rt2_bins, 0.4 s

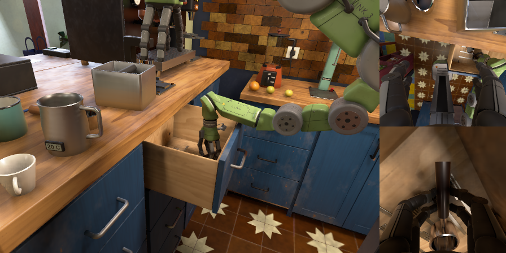R 542 -327 26, -7 7 -99, -73 68 10, 19, tips 19 -16 146, 18 19 146, -18 18 146, -18 -17 146. L 642 9 527, 0 0 -100, 0 -100 0, 126, tips 18 74 147, 18 -74 147, -18 -74 147, -18 74 147. Camera 453 549 618, 19 -87 -46, -97 -24 6

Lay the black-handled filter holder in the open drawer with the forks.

0 128 129 123 128 128 128 246 128 128 128 128 128 128 128 128 128 128 128 128 128 128 128 128 128 128 0 128 128 128 128 128 128 128 128 128 128 128 128
